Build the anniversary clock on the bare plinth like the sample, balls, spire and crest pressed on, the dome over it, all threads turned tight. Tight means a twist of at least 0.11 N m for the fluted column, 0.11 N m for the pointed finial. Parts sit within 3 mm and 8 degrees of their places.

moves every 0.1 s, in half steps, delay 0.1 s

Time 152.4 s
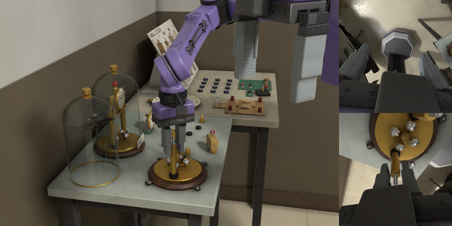C522 R499615466500600500592500540024e533535539 L530538360500600500455500589094e612478347

R500500500500492500500
R498500500500456500500
R500500500500410500500
R500500500500374500500
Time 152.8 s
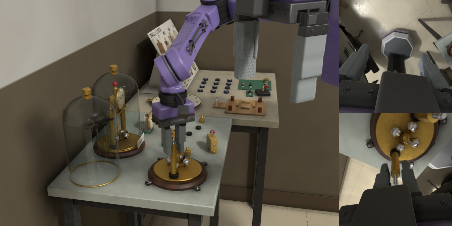C522 R499615466500600500588500548024e533535539 L530538361500600500455500589094e612478347

R500500500500354500500e502506502
R500500500500348500500
R500500500500346500500
R500500500500344500500e502506502
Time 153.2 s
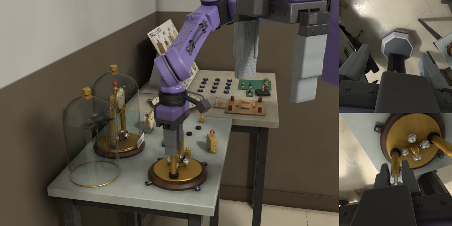C522 R499615466500600500532500595024e533535539 L530538360500600500455500589094e612478347

R500498500500344500500
R500500500500344500500
R500500500500344500500e502508502
R500500500500344500500
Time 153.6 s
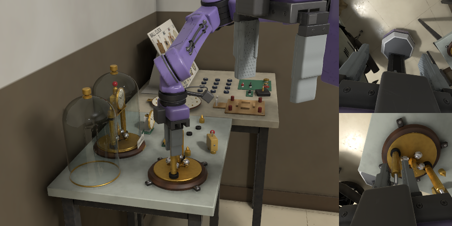C522 R499615466500600500453500589024e533536539 L530538360500600500455500589094e612478347

R500500502500344500500
R500498500500344502500
R500500500500346502500e502506502
R500500500500344502500
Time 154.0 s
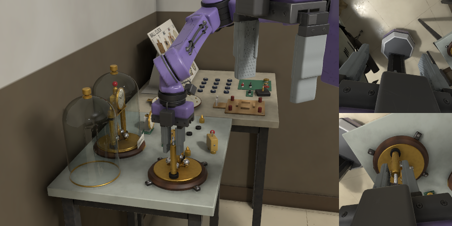C522 R499615466500600500404500527024e533536539 L530538361500600500455500589094e612478347

R502500500500344500500
R500500500500344500500e502506502
R500500500500344500500
R500500500500346500500
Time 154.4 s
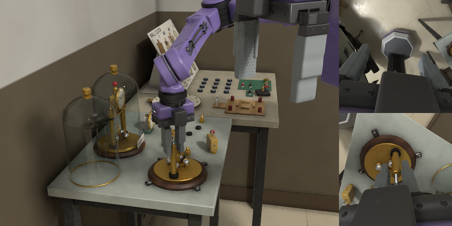C522 R499615466500600499414500448024e534537539 L530538360500600500455500589094e612478347

R500500500500344502500e502510500
R500498500500344502500
R500500500500344500500
R500498500500344500500
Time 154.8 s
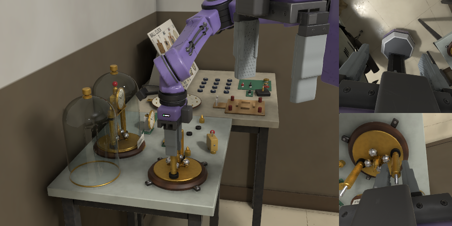C522 R499615466500600500479500402024e534538540 L530538360500600500455500589094e612478347

R500500500500346500500e500506498
R502500500500344500500
R502500500500344500500
R500500500500344500500
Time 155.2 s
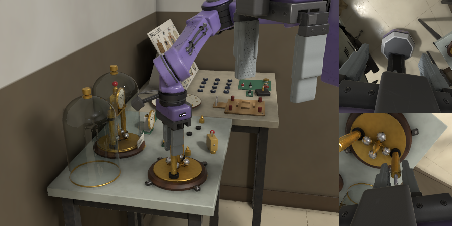C522 R499615466500600500556500417024e534539539 L530538360500600500455500589094e612478347

R500500500500352500500e502508502
R500500500500390500500
R500500500500434500500
hold
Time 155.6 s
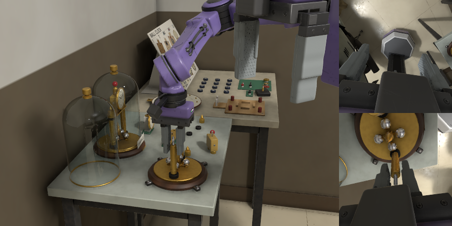C522 R499616466500600500597500475024e534540540 L530538360500600500455500589094e612478347

R500500500500490500476
R500500500500498500500
hold
hold
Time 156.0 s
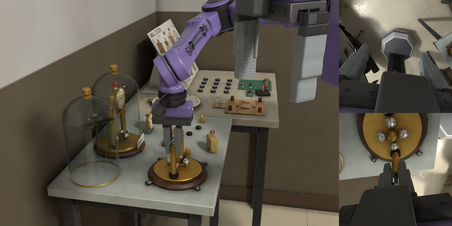C522 R499615466500600500598500483015e534540540 L530538361500600500455500589094e612478347

R502500500500508500500
R502500500500546500500
R502500500500590500500
R502500500500628500500
R502500500500646500500e500498500
